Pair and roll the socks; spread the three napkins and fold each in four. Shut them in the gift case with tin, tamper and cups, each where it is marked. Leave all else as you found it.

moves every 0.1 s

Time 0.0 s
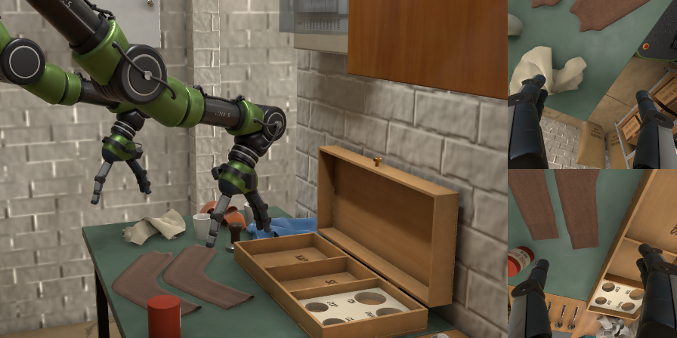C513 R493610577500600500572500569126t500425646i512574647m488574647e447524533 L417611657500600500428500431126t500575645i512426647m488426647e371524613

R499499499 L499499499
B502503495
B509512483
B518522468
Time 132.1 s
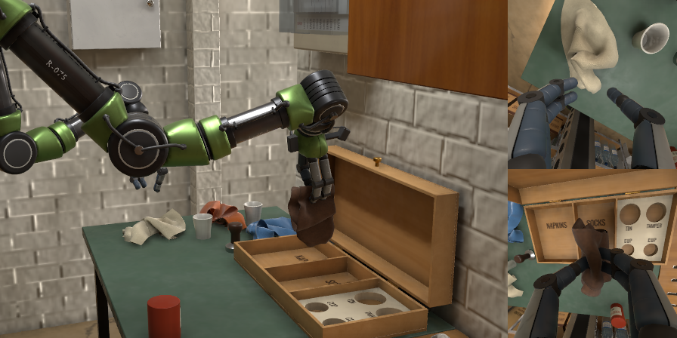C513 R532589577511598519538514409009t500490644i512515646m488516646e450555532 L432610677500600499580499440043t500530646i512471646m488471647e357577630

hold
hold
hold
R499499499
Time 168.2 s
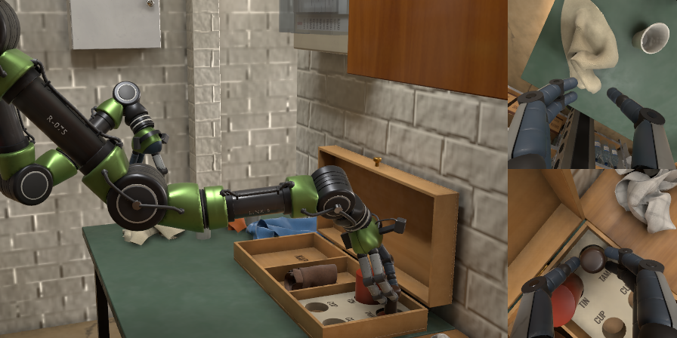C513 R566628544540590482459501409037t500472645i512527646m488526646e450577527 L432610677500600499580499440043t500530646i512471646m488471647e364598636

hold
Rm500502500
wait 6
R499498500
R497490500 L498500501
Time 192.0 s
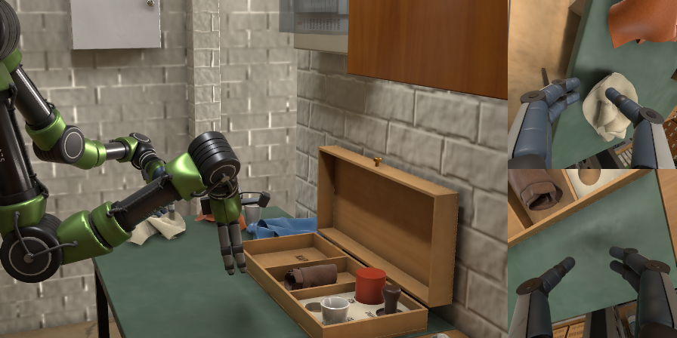C513 R493615551516598506502506400050t500466646i512532646m488533646e406598521 L438639714530587460552450431034t500527645i512475646m488475646e375581673

L502501496t500496500i500504500m500505500
L502501495t500496500i500504500m500505500
L503501494t500496500i500504500m500505500
L503501494t500496500i500504500m500505500
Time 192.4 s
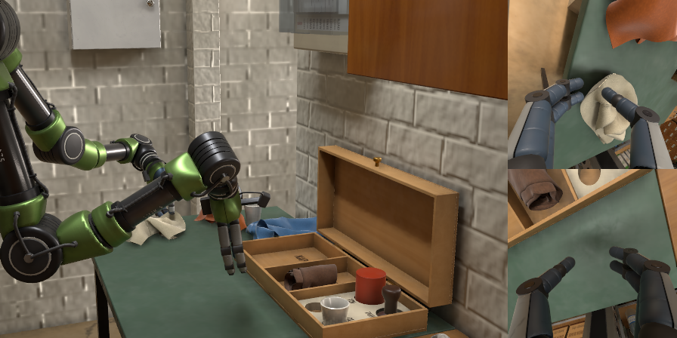C513 R493615551516598506502506400050t500466646i512532646m488533646e406598521 L439640713530587460552450431024t500522645i512479646m488481646e375582672

L503501494t500496500i500504500m500505500
L503502494t500496500i500504500m500505500
L503502494t500496500i500504500m500505500
L503502494t500496500i500504500m500505500
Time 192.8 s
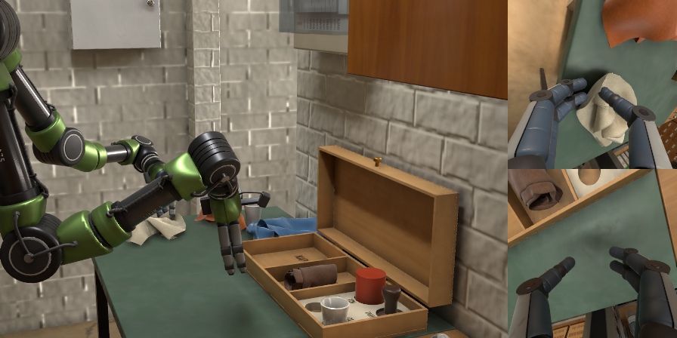C513 R493615551516598506502506400050t500466646i512532646m488533646e406598521 L440641711530587460552450431015t500517645i512484646m488487647e375582671

L503501495t500496500i500504500m500505500
L502500496t500496500i500504500m500505500
Lt500496500i500504500m500505500
Lt500496500i500504500m500505500
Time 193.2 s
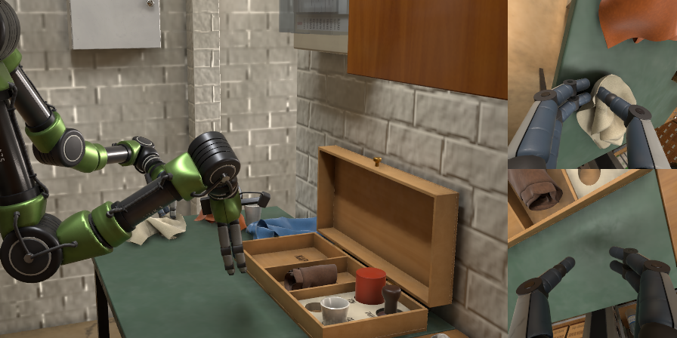C513 R493615551516598506502506400050t500466646i512532646m488533646e406598521 L441641710530587460552450431005t500512645i512488646m488492647e375583670

Lt500496500i500504500m500505500
Lt500496500i500505500m500505500
Lt500496500i500505500m500505500
Lt500496500i500505500m500505500
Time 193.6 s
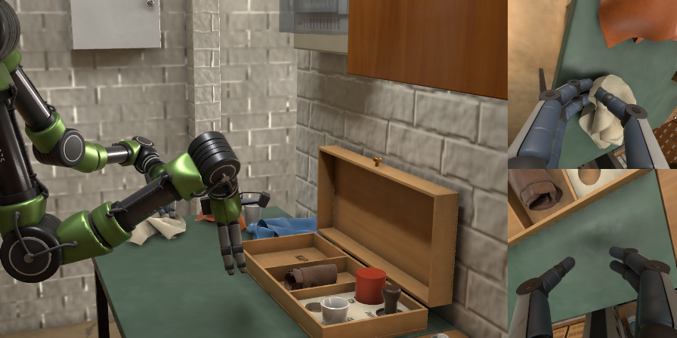C513 R493615551516598506502506400050t500466646i512532646m488533646e406598521 L441641710530587460552450431000t500508646i512493647m488497647e375583670

Lt500495500i500505500
Lt500495500i500505500
Lt500494500i500506500
Lt500493497i500505498m500507497
R499499499 Lt500483491i500513493m500514493
R499495499e501496500 L499495499t500475485i500521489m500521489e501495502
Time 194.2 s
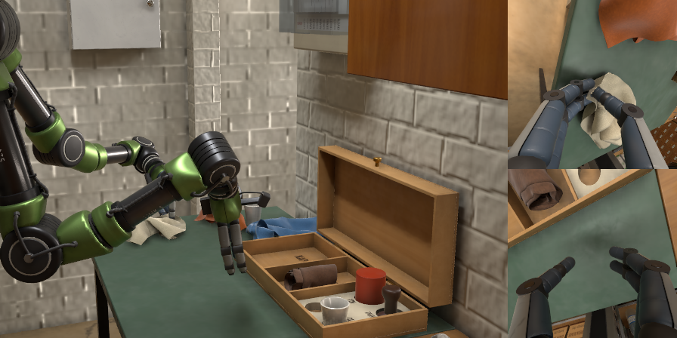C513 R493615551516598506502506400050t500466646i512532646m488533646e406598521 L441641710530587460552450431000t500506646i512495648m488497648e375583670

R499489499e501490500 L499489499t500474484i500522488m500522488e501489502
R500482499e501482500 L499481499m500521488e501481502
R500475499e502476500 L499474499e501475501
R499468499e503473500 L500468499e501473501
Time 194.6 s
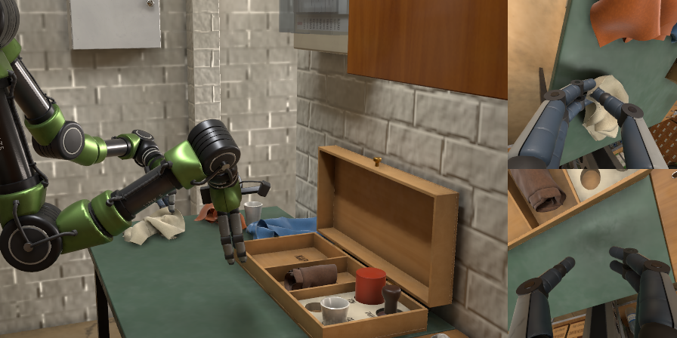C513 R493609551516598506502506400050t500466646i512532646m488533646e407593521 L441635710530587460552450431000t500505646i512496647m488498647e375578670

R499467499e503472500 L500467499e501472500
R499468499e503472500 L500468499e501472500
R500471499e502472500 L499470499e501472501
R499472499e501472500 L499471499e501472501
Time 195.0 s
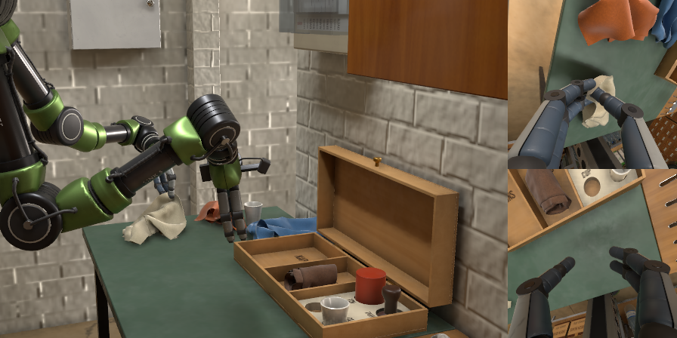C513 R493598551516598506502506400050t500466646i512532646m488533646e407584521 L441624710530587460552450431000t500505646i512496647m488498647e375569670

R499473499e501473500 L499472499e501472501
R499474499e501473500 L499473499e501472501
R499473499e501473500 L499472499e501472501
R499473499e501473500 L499472499e501472501
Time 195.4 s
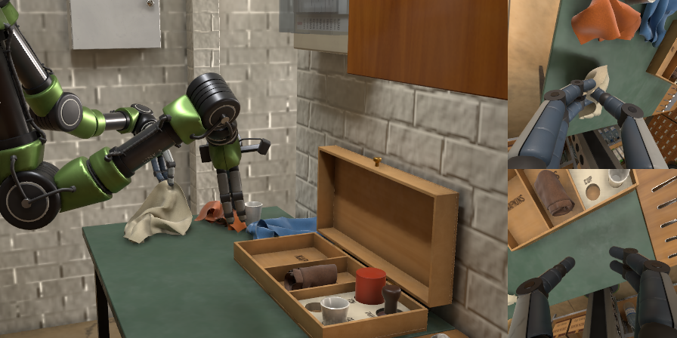C513 R493589551516598506502506400050t500466646i512532646m488533646e407575521 L441615710530587460552450431000t500505646i512496647m488498647e375560670

R499472499e501473500 L500471499e501472501
R499473499e501473500 L500472498e501472501
R499475499e500473500 L500474498e502471502
R500480499e498473500 L499479499e502470503
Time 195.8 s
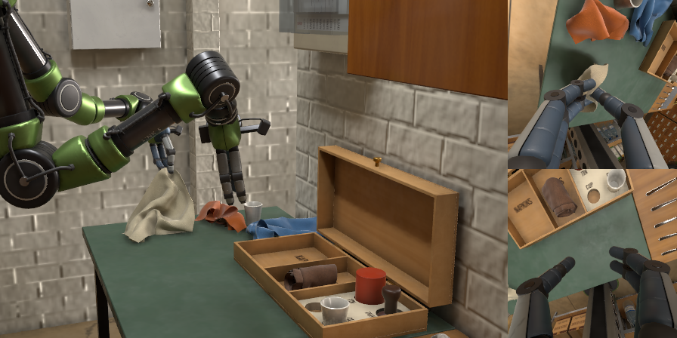C513 R493580551516598506502506400050t500466646i512532646m488533646e407565521 L441606710530587460552450431000t500505646i512496647m488498647e375551670

R500486499e499481500 L499486499e502478503
hold
R499497499
hold
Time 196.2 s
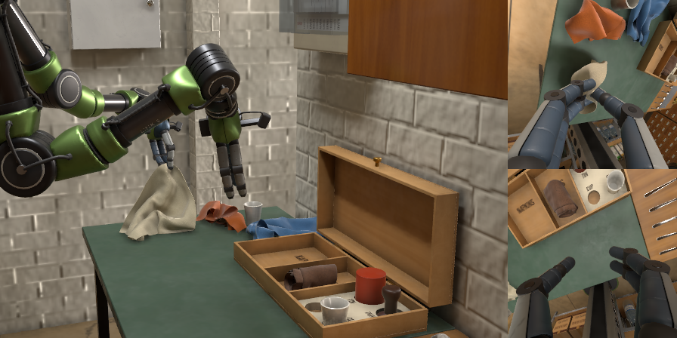C513 R493578551516598506502506400050t500466646i512532646m488533646e406561521 L441604710530587460552450431000t500505646i512496647m488498647e375545670

hold
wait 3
R498500499502501500500 L499491497499499500500
R497502501504502500500 L500482495499498499500
R495504502506503501500 L500469492498496498500
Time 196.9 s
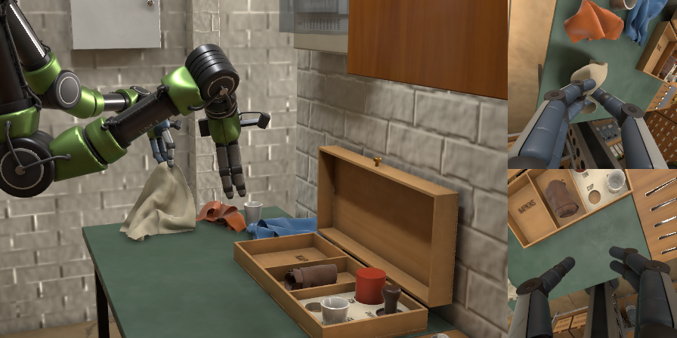C513 R493578551516598508501508400050t500466646i512532646m488533646e406561521 L441602710531586460553450431000t500505646i512496647m488498647e375546669

R494505503508503501500 L501460489498495498500
R493505504509504501500 L501455485497494498500
R492506505510504501500 L502453483497494497500
R492506506511504502500 L502453481497493497500
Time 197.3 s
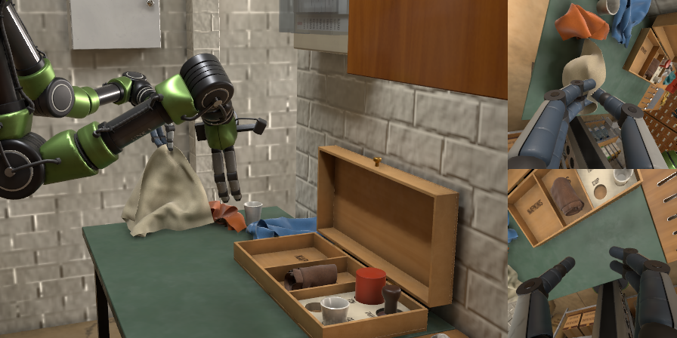C513 R491580553515597517496518402050t500466646i512532646m488533646e402561520 L442588706535585460556447436000t500505646i512496647m488499647e372550663

R492507506511504502500 L502454479496493497500
R492507506511505502500 L503455477496493497500
R492508506511505501500 L503456475496493496500
R492508506512505501500 L504458473496493496500
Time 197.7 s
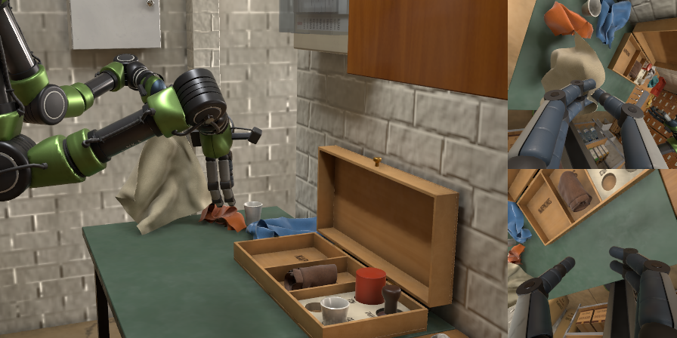C513 R488582556514595528491530405050t500466646i512532646m488533646e396562520 L443573699542582461559443443000t500505645i512496647m488499647e369554656

R492508506512505501500 L504459471496492496500
R491508507512505501500 L505461469496491496500
R491508507512505500500 L506463467497490495500
R491508508511505500500 L506465465497489495500
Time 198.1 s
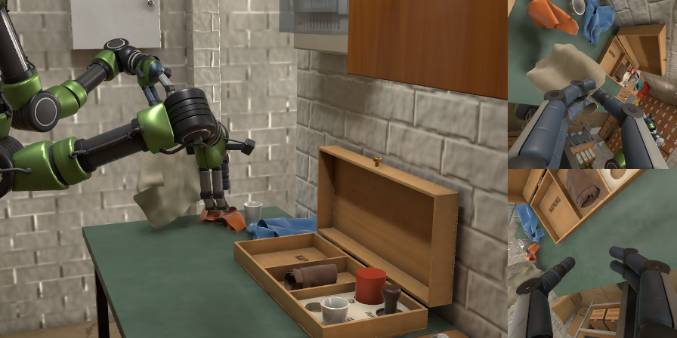C513 R486585559515590540485543411050t500466646i512532646m488533646e390562519 L445560689549579462562438452000t500505645i512496647m488499647e366557649

R491508507510506499500 L506467462497489495500
R492508507509506499500 L506469460497489495500
R492508507509505499500 L507471459497490495500
R492508507509505499500 L507473458497490495500
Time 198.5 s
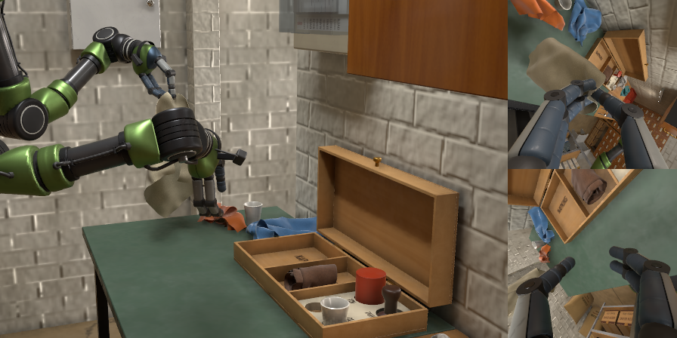C513 R483588562519585549480552417050t500466646i512532646m488533646e383562519 L448549676558575467564434462000t500504645i512496647m488499647e361560639

R492508507509505499500 L508475457497490494500
R492507507509505499500 L508477457498490495500
R492506507508505499500 L508478456498490495500
R493506507508505499500 L508480455498490495500
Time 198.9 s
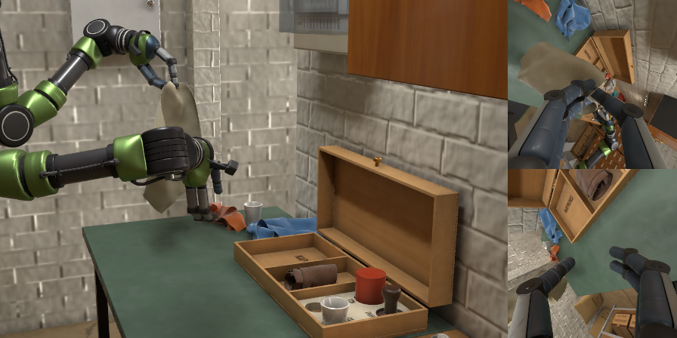C513 R481590565523579556476561424050t500466646i512532646m488533646e378561519 L451541662565571472564429471000t500504645i512496647m488499647e356562629

R493507507508505499500 L508482454497491495500
R493507507508504499500 L509484453497491495500
R493506507508504499500 L509486454498491495500
R494505505506504499500 L507489460498492496500
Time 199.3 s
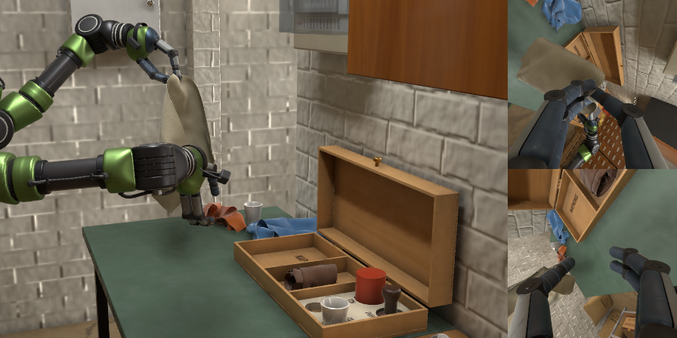C513 R479593567527574562473567431050t500466646i512532646m488533646e373561519 L455535647571567478564425480000t500504645i512496647m488499647e348562621

R495504504505503499500 L504492469499494497500
L502495481
hold
L500499497499500499500
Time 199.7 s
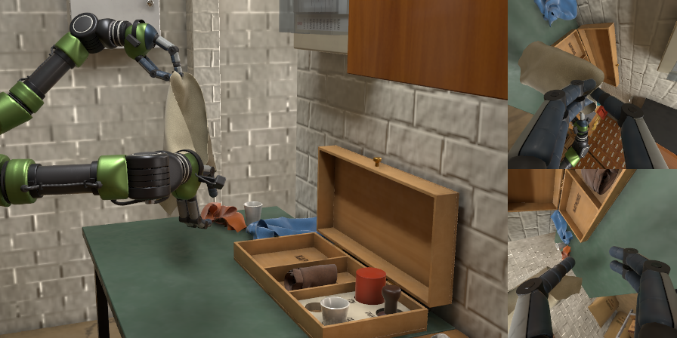C513 R478594568529571564471571435050t500466646i512532646m488533646e371560519 L456533639574565481563424484000t500504645i512496647m488499647e343562619

hold
hold
hold
hold
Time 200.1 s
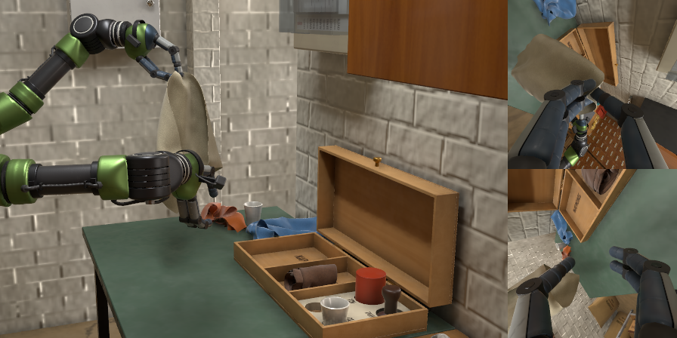C513 R478594569529571564471571435050t500466646i512532646m488533646e371560519 L457533639574564481562423484000t500504645i512496647m488499647e343562618

L498499500
R498499500 L498500500
hold
hold
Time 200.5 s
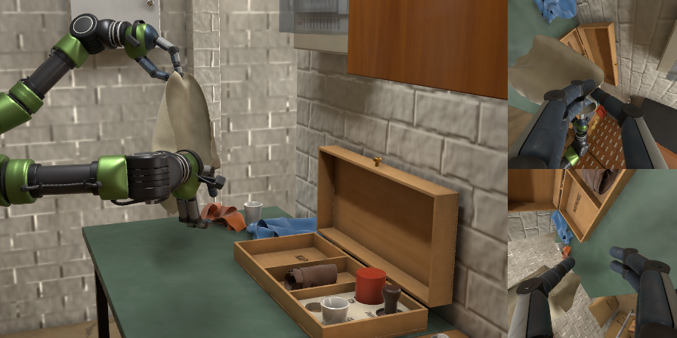C513 R478594569529571564471571435050t500466646i512532646m488533646e371560519 L456534639574564481562423484000t500504645i512496647m488499647e343562618

hold
hold
hold
hold
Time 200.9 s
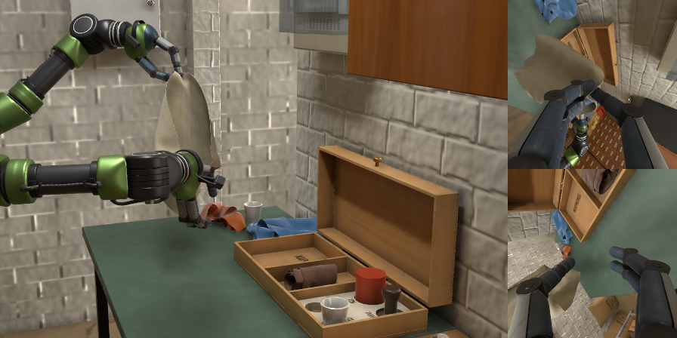C513 R478594569529571564471571435050t500466646i512532646m488533646e371560519 L456534639574564481562423484000t500504645i512496647m488499647e343562618

hold
hold
hold
hold
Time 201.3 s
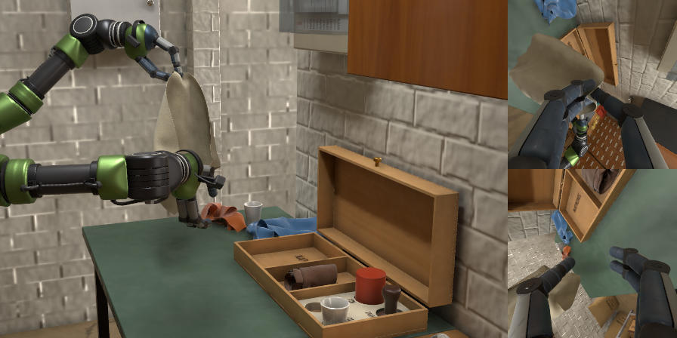C513 R478594569529571564471571435050t500466646i512532646m488533646e371560519 L456534639574564481562423484000t500504645i512496647m488499647e343562618

hold
hold
hold
hold
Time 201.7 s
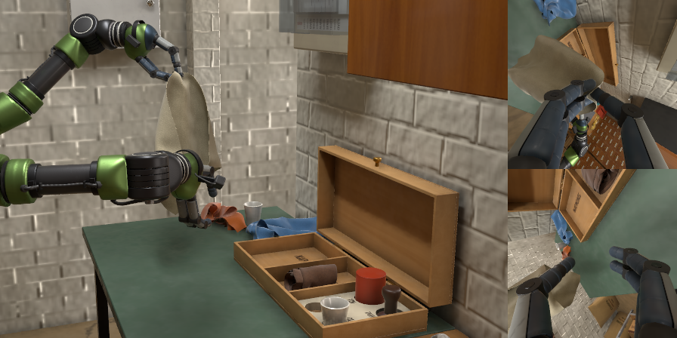C513 R478594569529571564471571435050t500466646i512532646m488533646e371560519 L456534639574564481562423484000t500504645i512496647m488499647e343562618

hold
hold
hold
hold
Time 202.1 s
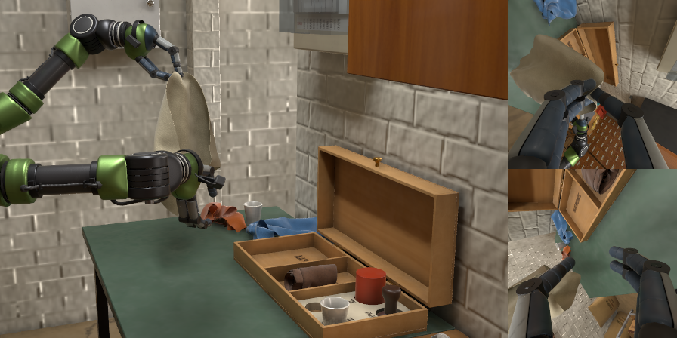C513 R478594569529571564471571435050t500466646i512532646m488533646e371560519 L456534639574564481562423484000t500504645i512496647m488499647e343562618

hold
hold
hold
hold
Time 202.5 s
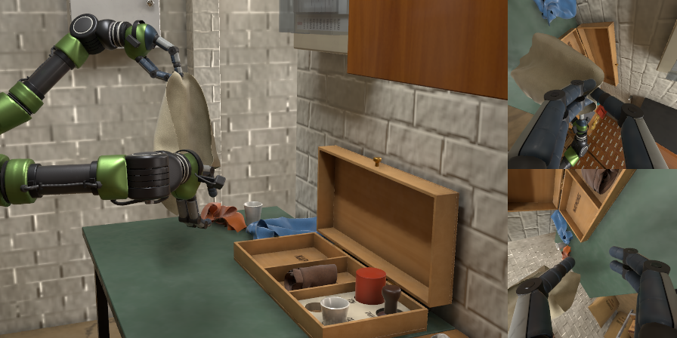C513 R478594569529571564471571435050t500466646i512532646m488533646e371560519 L456534639574564481562423484000t500504645i512496647m488499647e343562618

hold
hold
hold
hold
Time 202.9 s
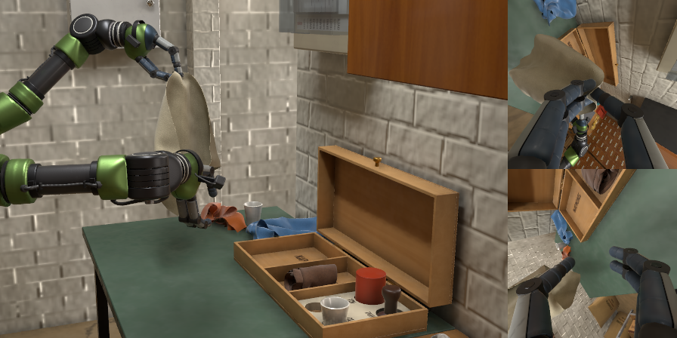C513 R478594569529571564471571435050t500466646i512532646m488533646e371560519 L456534639574564481562423484000t500504645i512496647m488499647e343562618

hold
hold
hold
hold
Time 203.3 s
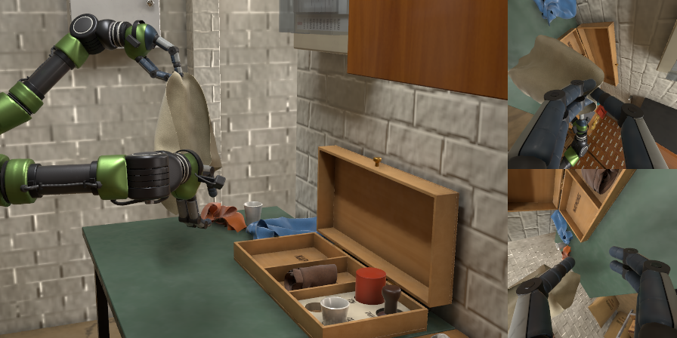C513 R478594569529571564471571435050t500466646i512532646m488533646e371560519 L456534639574564481562423484000t500504645i512496647m488499647e343562618

hold
hold
hold
hold
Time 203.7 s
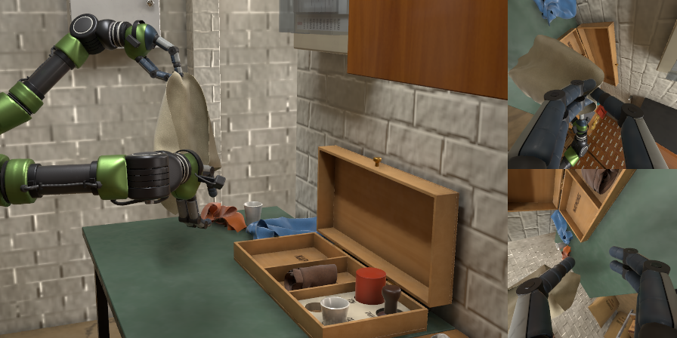C513 R478594569529571564471571435050t500466646i512532646m488533646e371560519 L456534639574564481562423484000t500504645i512496647m488499647e343562618

hold
hold
hold
hold
hold
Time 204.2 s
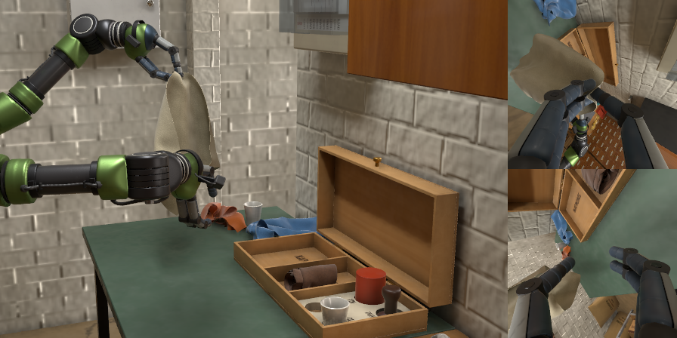C513 R478594569529571564471571435050t500466646i512532646m488533646e371560519 L456534639574564481562423484000t500504645i512496647m488499647e343562618

hold
hold
R498498502502501503500t500495500i500506501m500505501
R496497503505502506500t500490500i500511501m500510501
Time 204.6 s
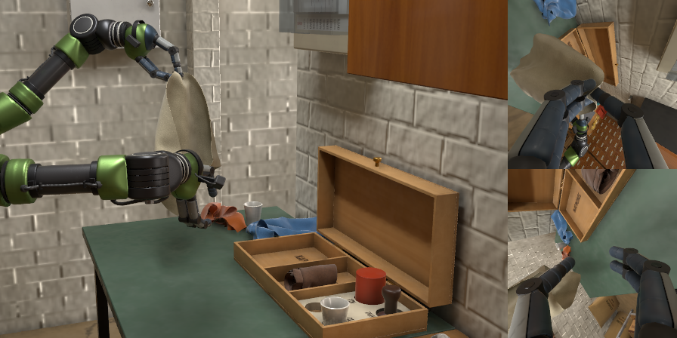C513 R478594569528571565471571436051t500465646i512533646m488534646e371560519 L456534639574564481562423484000t500504645i512496647m488499647e343562618

R493496506508503511500i500510500m500509500
R491495508510503514500
R490494509512503516500
R490493509512504517500
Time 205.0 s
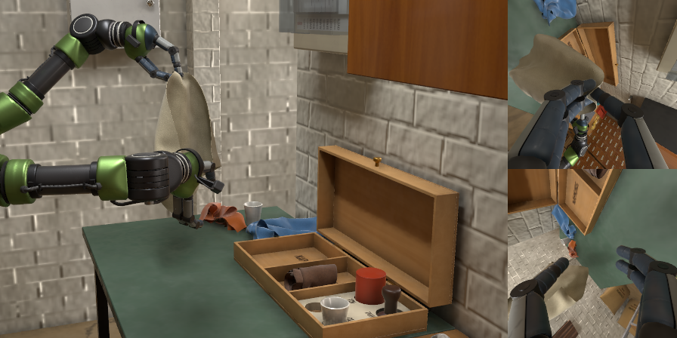C513 R475592571521567571458572444069t500456646i512543647m488542647e370560519 L456534639574564481562423484000t500504645i512496647m488499647e343562618

R489494509512504517500
R489494510512504518500
R489494510513504518500
R489494510513504517500
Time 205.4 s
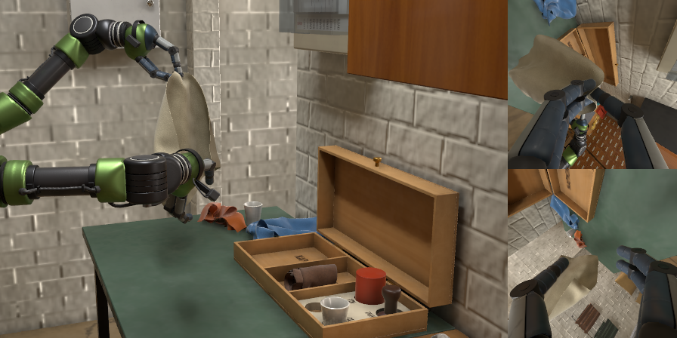C513 R472590575511560580441568457070t500456646i512543647m488543646e369560518 L456534639574564481562423484000t500504645i512496647m488499647e343562618

R489493509513504517500
R489494509512504517500
R490494509512504517500
R489494510512504517500
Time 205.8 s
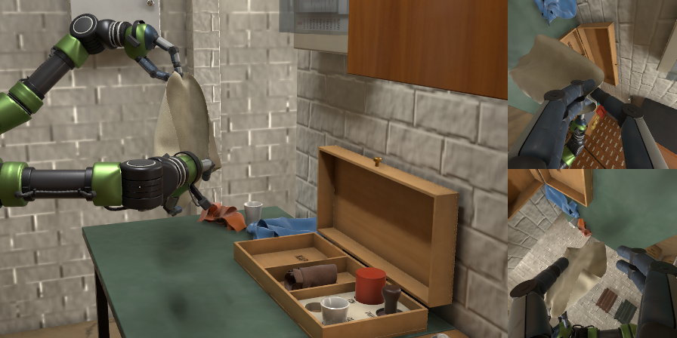C513 R468588578504549587426560470070t500456646i512543647m488543646e368560518 L456534639574564481562423484000t500504645i512496647m488499647e343562618

R489494510513504518500
R489494510513504518500
R489494509513504518500
R489494509512504517500
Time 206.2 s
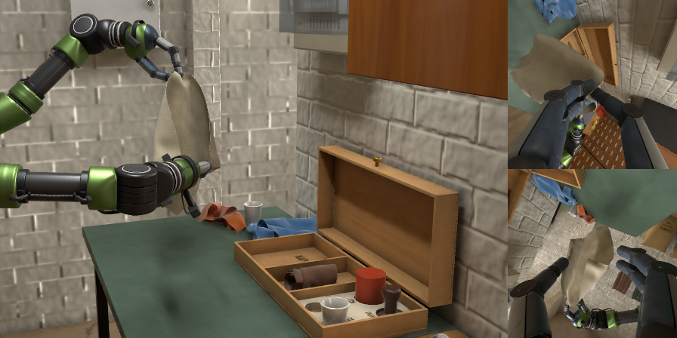C513 R465586582499535594414547481070t500456646i512543647m488543646e366559516 L456534639574564481562423484000t500504645i512496647m488499647e343562618

R489494509512504517500
R489494510512504517500
R490495508510504514500
R492496506508503511500
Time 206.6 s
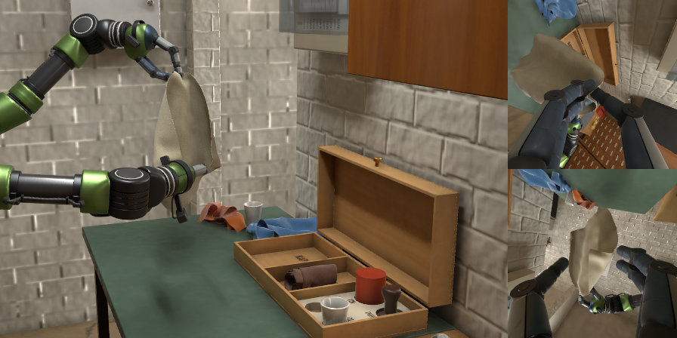C513 R461583586498522598405531491070t500456646i512543647m488543646e363558514 L456534639574564481562423484000t500504645i512496647m488499647e343562618

R495498503505502507500
hold
hold
R499499500
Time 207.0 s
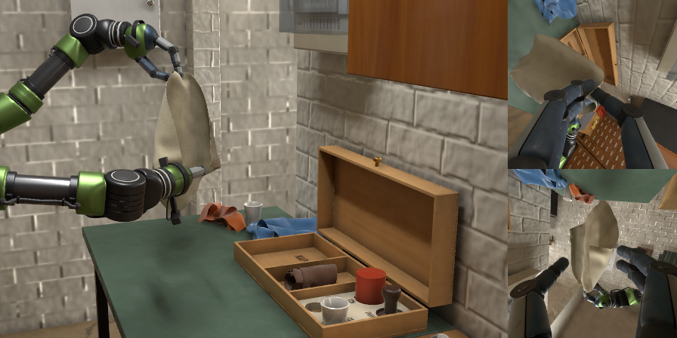C513 R460583586498518598403525494070t500456646i512543647m488543646e362558514 L456534639574564481562423484000t500504645i512496647m488499647e343562618

hold
hold
hold
R502499504t500502500i500497500m500497500
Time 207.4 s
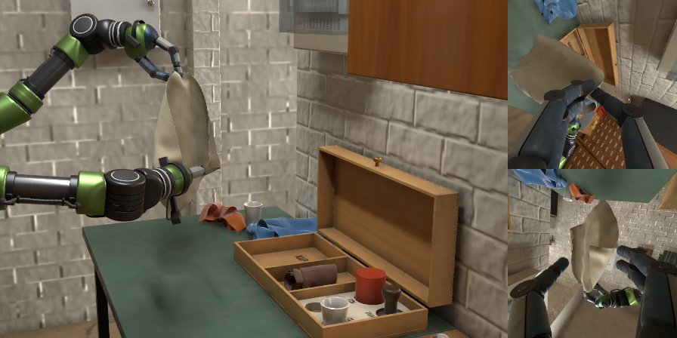C513 R460583586499518598403525494070t500456646i512543647m488543646e362558514 L456534639574564481562423484000t500504645i512496647m488499647e343562618

R507498509t500511500i500489500m500489500
R512497516500501499500t500512500i500488500m500488500
R516496521t500501500i500499500m500499500
R518497525500501499500t500507498i500494499m500494499
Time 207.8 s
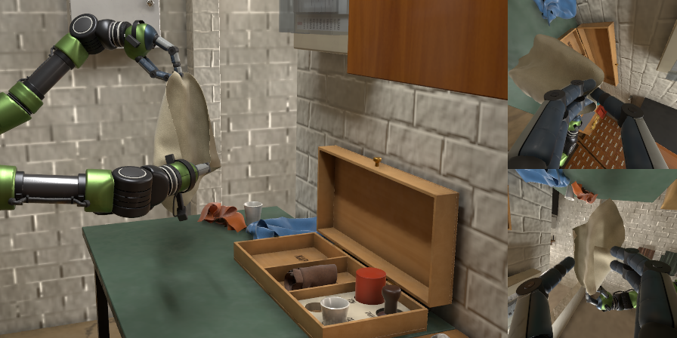C513 R464582591499518598404526495051t500465646i512534647m488533647e366559513 L456534639574564481562423484000t500504645i512496647m488499647e343562618

R518497527500501499500t500504500i500497500m500497500
R517497528t500508498i500494499m500494499
R515497529500502499500t500515496i500488498m500488498
R514497530t500502500i500498500m500498500
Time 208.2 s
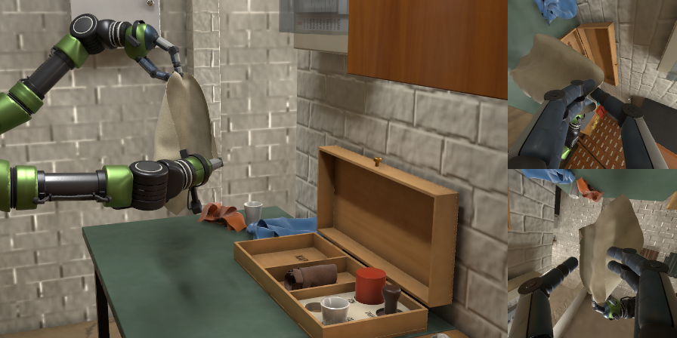C513 R470581601500518598404527495038t500473644i512529646m488528646e374561513 L456534639574564481562423484000t500504645i512496647m488499647e343562618

R512498530500502499500t500496502i500501501m500502501
R511498531
R509499531500502499500
R508499532
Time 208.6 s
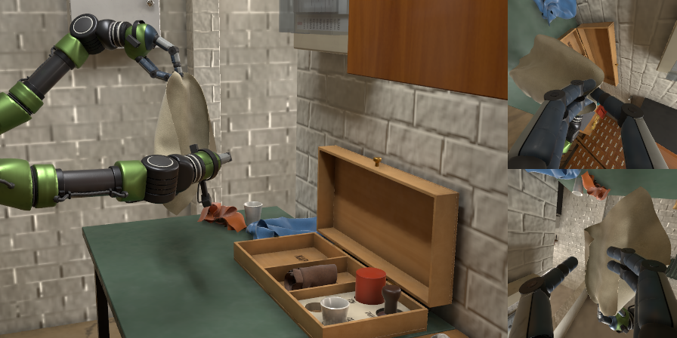C513 R475581611502517598404528497043t500469646i512529647m488530646e382562515 L456534639574564481562423484000t500504645i512496647m488499647e343562618

R506500532500501499500i500501500
R504501532
R502503533
R500505533
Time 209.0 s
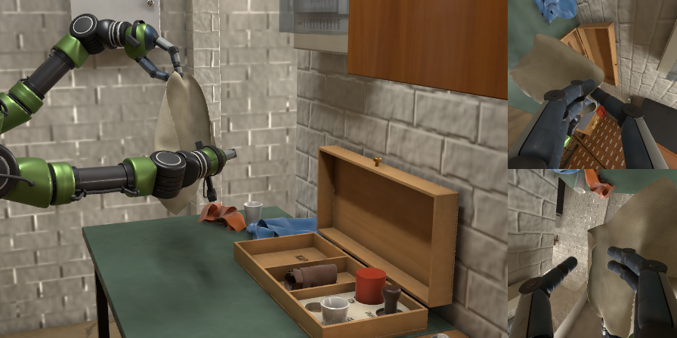C513 R477581622503517598404528498044t500469646i512530647m488530647e388562518 L456534639574564481562423484000t500504645i512496647m488499647e343562618

R499506532
R498505527
R497504520
R497503512
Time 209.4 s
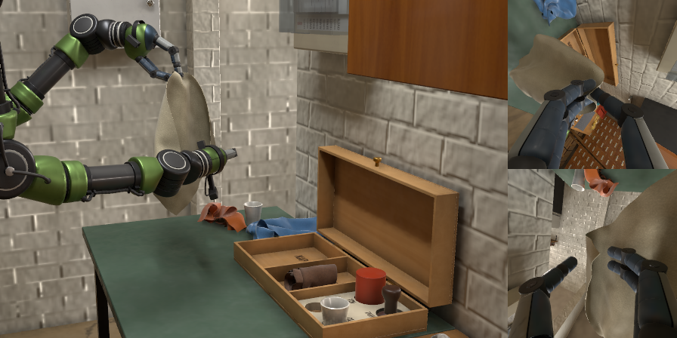C513 R477583632503517598404528498044t500469646i512530647m488530647e393562522 L456534639574564481562423484000t500504645i512496647m488499647e343562618

hold
hold
hold
hold
